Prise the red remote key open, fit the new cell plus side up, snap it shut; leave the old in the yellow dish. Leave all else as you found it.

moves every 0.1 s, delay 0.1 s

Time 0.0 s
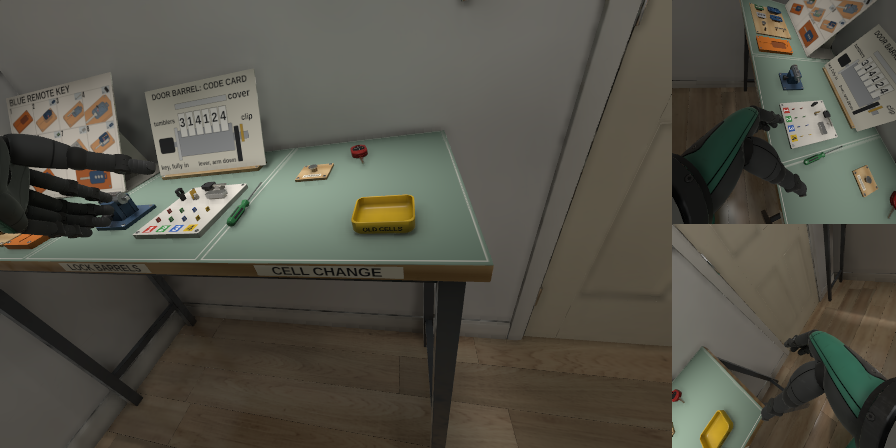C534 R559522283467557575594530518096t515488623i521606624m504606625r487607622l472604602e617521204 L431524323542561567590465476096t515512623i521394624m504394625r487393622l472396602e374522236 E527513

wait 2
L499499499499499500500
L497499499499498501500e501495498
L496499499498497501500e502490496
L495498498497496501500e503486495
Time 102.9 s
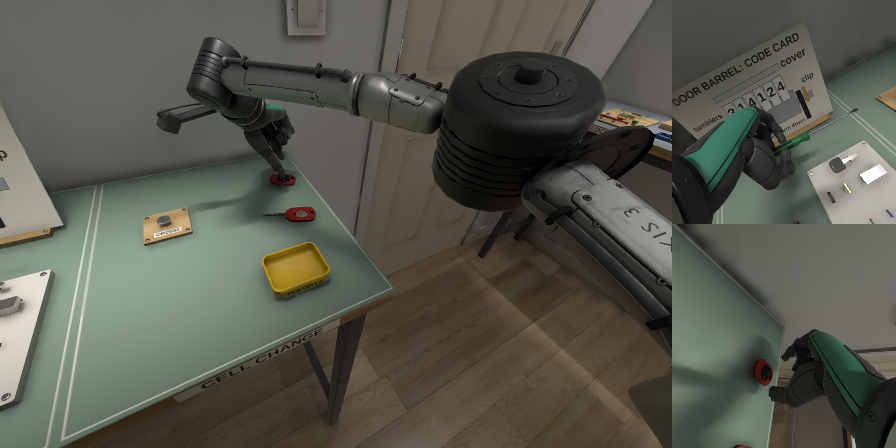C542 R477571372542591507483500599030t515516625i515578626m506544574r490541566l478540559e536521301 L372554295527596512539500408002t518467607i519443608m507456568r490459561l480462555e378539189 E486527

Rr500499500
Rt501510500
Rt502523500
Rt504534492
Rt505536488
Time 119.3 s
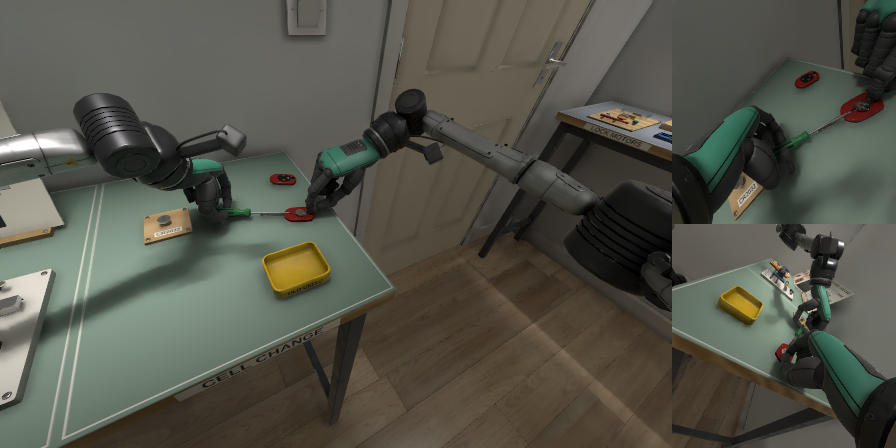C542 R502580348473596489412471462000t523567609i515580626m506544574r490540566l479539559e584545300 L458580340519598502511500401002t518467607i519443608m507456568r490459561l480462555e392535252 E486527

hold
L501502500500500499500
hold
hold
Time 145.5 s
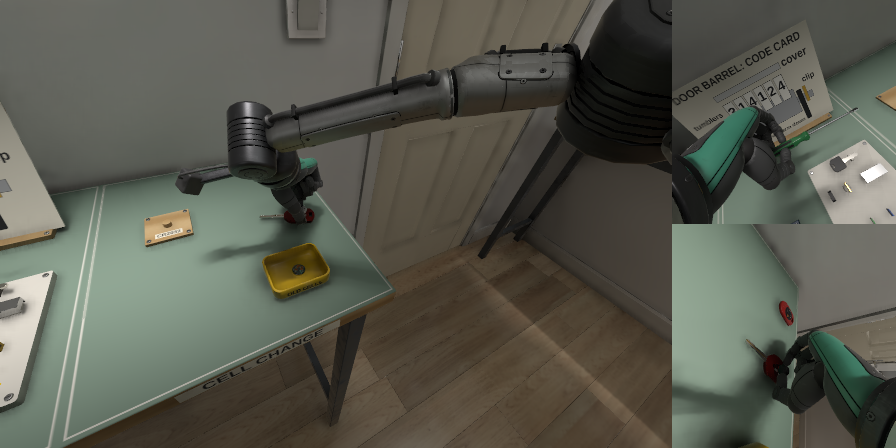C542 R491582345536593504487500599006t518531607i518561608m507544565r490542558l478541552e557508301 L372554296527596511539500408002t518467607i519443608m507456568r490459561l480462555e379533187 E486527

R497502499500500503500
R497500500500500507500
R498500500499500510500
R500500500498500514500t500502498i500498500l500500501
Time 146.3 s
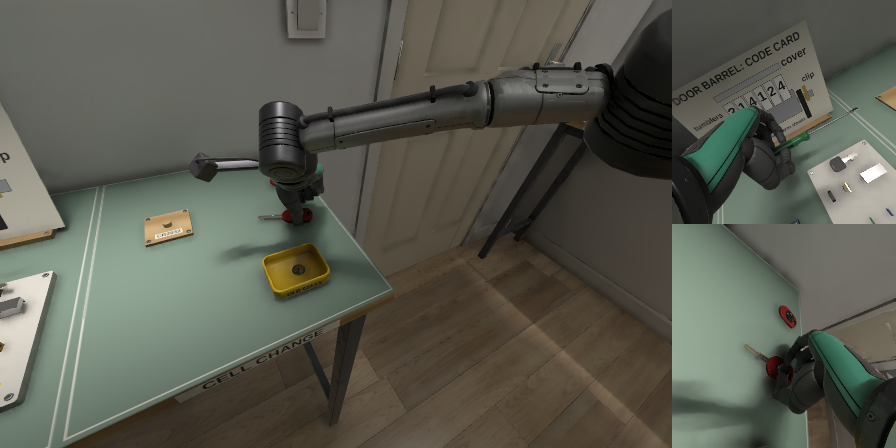C542 R489583344514599502487500599006t518532606i518562609m507544566r490542558l478541553e567511301 L372554296527596511539500408002t518467607i519443608m507456568r490459561l480462555e379533187 E486527

hold
Rt500501499i500498499
Rt500500501i500499500l500501500
R500501501t500499500i500501500
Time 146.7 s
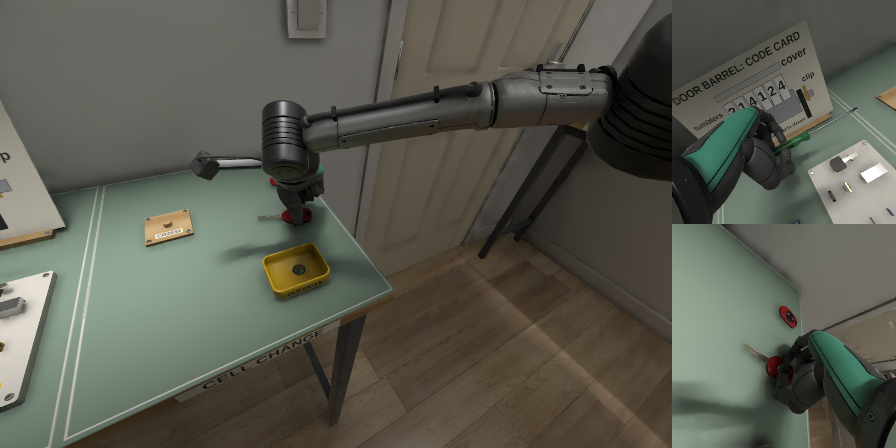C542 R489583344514599501487500599006t518532606i518562608m507544566r490542559l479540553e567511301 L372554296527596511539500408002t518467607i519443608m507456568r490459561l480462555e379533187 E486527

Rt500498500i500502500
R500500500t500497499i500504500
Rt500497500i499505501
Rt499492500i498511500m500499503r500500502l500499502
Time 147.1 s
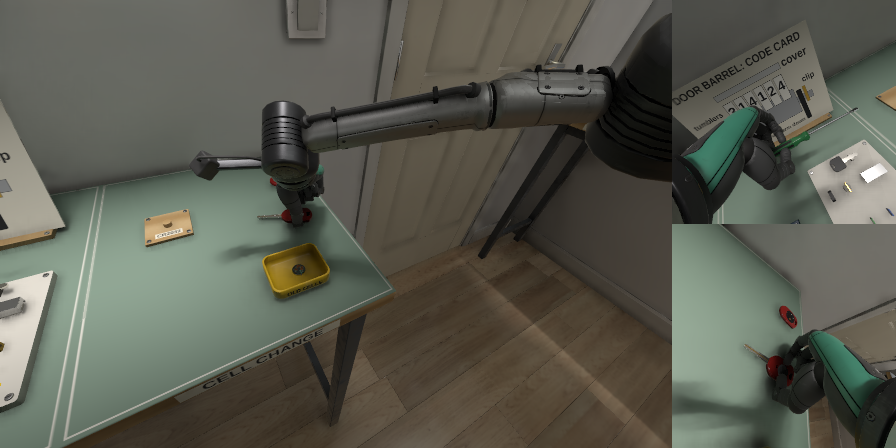C542 R489583345514599501487500599011t518529606i518564608m507544566r490542559l478541553e567512301 L372554296527596511539500408002t518467607i519443608m507456568r490459561l480462555e379533187 E486527

Rt498489501i498517499m500499505l500498504
Rt497485506i497523504m500500506l500499503
Rt498484513i498528513r500500502
Rt499487515i499511515m500500503l501500502
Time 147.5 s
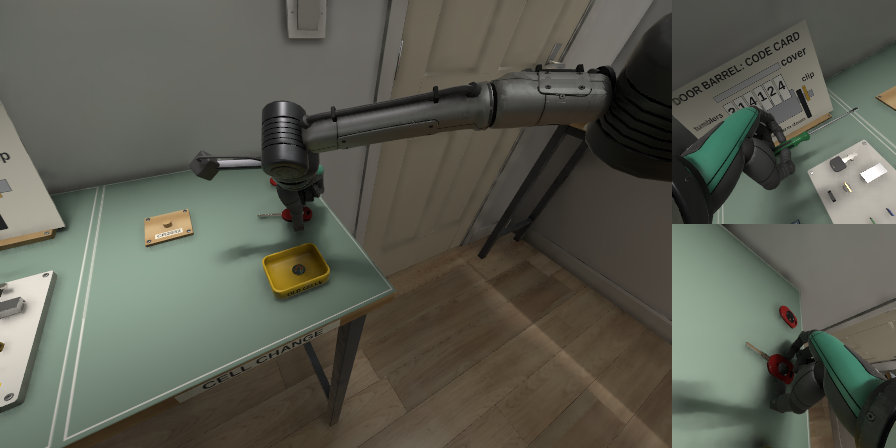C542 R489583345514599501487501599033t516516610i515584610m507544572r490542561l478540557e567512301 L372554296527596511539500408002t518467607i519443608m507456568r490459561l480462555e379533187 E486527

Ri501499510r500500502
Ri501494505r500500502
Rt500492503r500500502l500500502
Rt500491501
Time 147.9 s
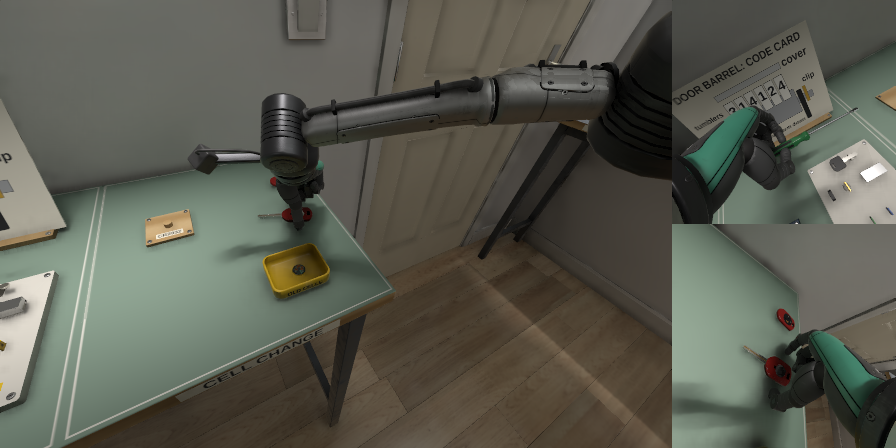C542 R489581345513599501487500599039t515513622i515590624m507543574r490542563l479539558e567511302 L372554296527596511539500408002t518467607i519443608m507456568r490459561l480462555e379534188 E486527

Rt500490500r500499501
R502507498t500488500r500499501
R502503498t501488500i501499500e499498499
R502498498i500499499r500499501e501495498
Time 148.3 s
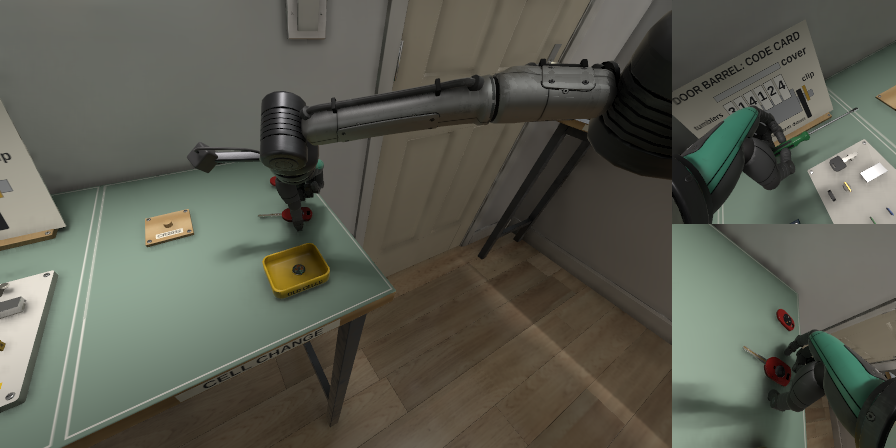C542 R489580345513599502487500599044t515507623i515590625m506543574r490541565l478539560e567511301 L372554296527596511539500408002t518467607i519443608m507456568r490459561l480462555e379534188 E486527

R501491499t501494499i500498499e502493497
R501487500500497500500t500501500r500499501
R500488499499491499500t499504500
R500491499498484498500t499504501
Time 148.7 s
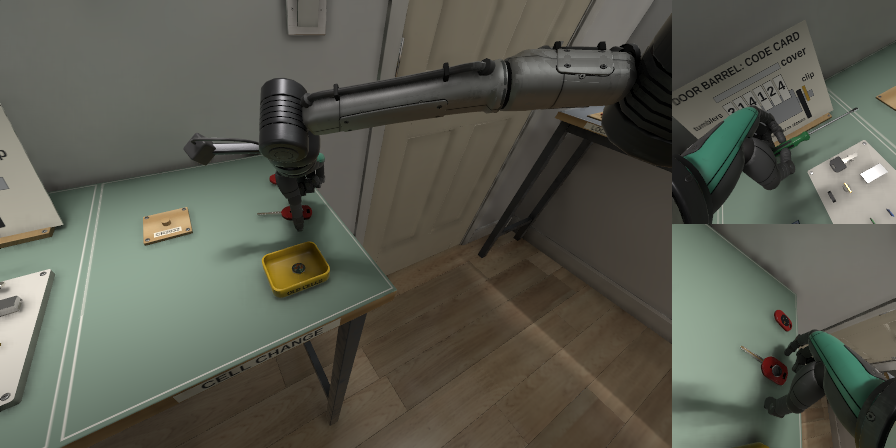C542 R490577344514599501484501599050t516501623i515589624m506543574r490540566l478539560e569508300 L372553295527596511539500408002t518467607i519443608m507456568r490459561l480462555e379533187 E486527

R500491500497478498500i500501500
R500491500496474498500
R500490500496472497500e515502497
R501490500496471497500e513502497
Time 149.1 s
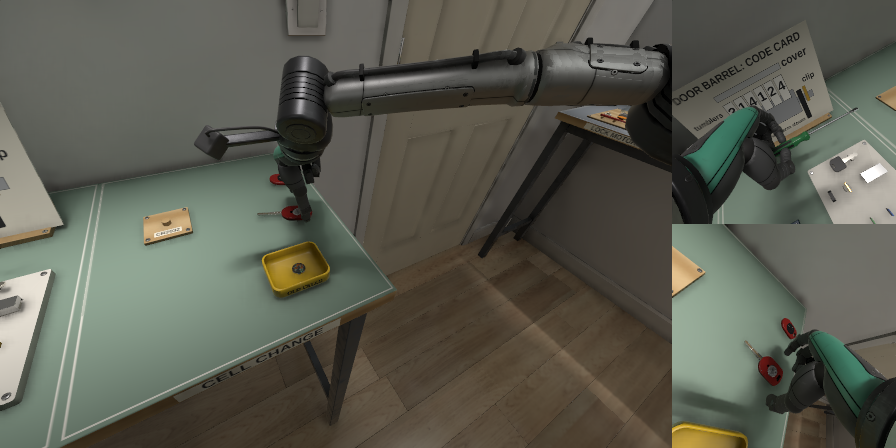C542 R490573344517599502455506589047t515504623i515589624m506543574r490540566l478539560e575509299 L372553295527596511539500408002t518467607i519443608m507456568r490459561l480462555e379533187 E486527

R502491500496470498500e513505498
R505495501496470498500
R508496502496470497500
R511499503496471497500
